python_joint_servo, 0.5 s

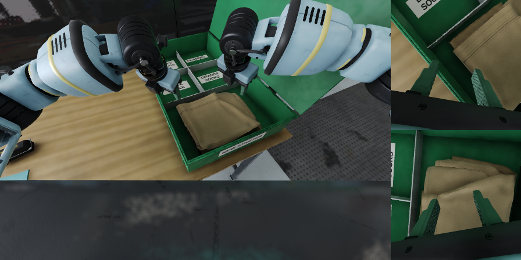R joints 117 26 -93 95 -107 96 115, 561 -144 178, 29 -24 -93, -72 -69 -4, 55. L joints 102 30 -74 107 -114 91 46, 529 89 179, 34 -11 -93, -44 -89 -6, 55. Torso joints 441. Base. Head 0 58. Camera 163 0 519, 53 0 -85, 0 -100 0
right.servo_j([2.043, 0.451, -1.630, 1.663, -1.869, 1.667, 2.008])
right.gripper.move(0.055)
left.servo_j([1.778, 0.530, -1.291, 1.875, -1.982, 1.583, 0.802])
left.gripper.move(0.055)
torso.move(0.441)
base.move(0.000, 0.000, 0.000)
head.move(0.002, 1.010)

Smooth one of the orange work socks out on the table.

right.servo_j([2.033, 0.317, -1.658, 1.454, -1.942, 1.577, 1.780])
right.gripper.move(0.058)
left.servo_j([1.768, 0.544, -1.279, 1.656, -2.089, 1.541, 0.903])
left.gripper.move(0.058)
